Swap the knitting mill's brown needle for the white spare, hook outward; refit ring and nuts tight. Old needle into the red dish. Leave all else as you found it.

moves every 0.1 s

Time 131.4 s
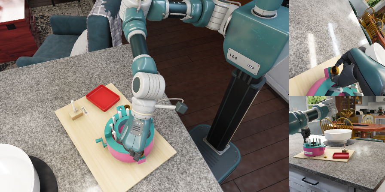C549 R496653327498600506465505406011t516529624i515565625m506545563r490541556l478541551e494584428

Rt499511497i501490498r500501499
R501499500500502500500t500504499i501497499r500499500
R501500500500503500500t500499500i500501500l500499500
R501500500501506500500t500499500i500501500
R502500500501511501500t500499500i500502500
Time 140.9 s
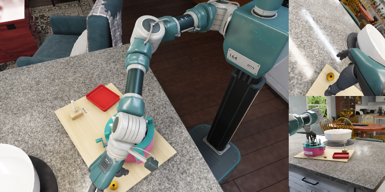C549 R475665305503600505427505431096t515488623i523605624m506604625r490540566l478539560e504596402

Rt500503501i501495501m500496500
R503496502499502499500t500508501i500489501m500489500
R504493504498505499500t500511501i500485501m500488500
R505487507497509498500t500512500i500488500m500488500
R507484509496512497500t500512500i500489500m500488500
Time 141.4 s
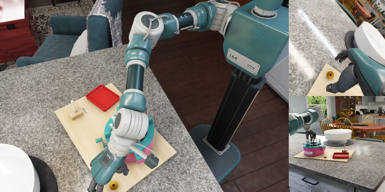C549 R477662307505600501422505438072t515502624i524588626m506589625r490540566l478539560e503593404

R509480512495514496500t500512500i500489500m500488500
R511478513494516496500t500513500i500488500m500488500
R510476514493517496500t500512500i500488500m500488500
R511476513493517497500t500510500i500488500m500488500
R511476513493518497500t500510500i500489500m500489500e499481512
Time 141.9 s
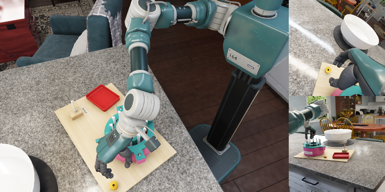C549 R481650313510599486407504463035t515520624i524569626m506570625r490540566l478539560e500584412

R511476513492518498500t500510500i500494500m500495500e500481511
R511476514492518498500t500501500m500499500
R512477514492517498500t500504499i500496499m500496499r500500499l501500499
R512477514492517499500t500502500i500499500m500498500r500501500l501500500
R513479514492517500500t500504500
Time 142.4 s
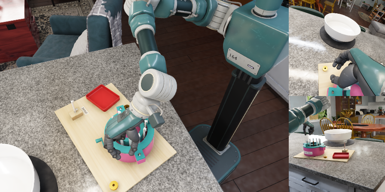C549 R486638320505595469400503493021t515527624i524563625m506564625r490540566l479539559e500575418

R513482515492518500500t500501500i500499500m500499500
R514486517492518500500t500507499i499496499m500496499r500500498l500501499
R516490518492517501500t500501500i500499500m500499500r500499500l500501500
R518493520493517502500i500502500m500501500
R519497521493518502500t500498501r500500501l500500501
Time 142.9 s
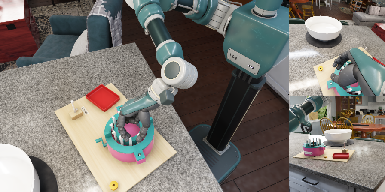C549 R493632329491590457403502524018t515530624i523563625m506563625r490540566l479540559e501569422

R520500522493518502500
R520501522493517503500
R520501523493517504500
R520502522493518504500e506495491
R520503521493518504500
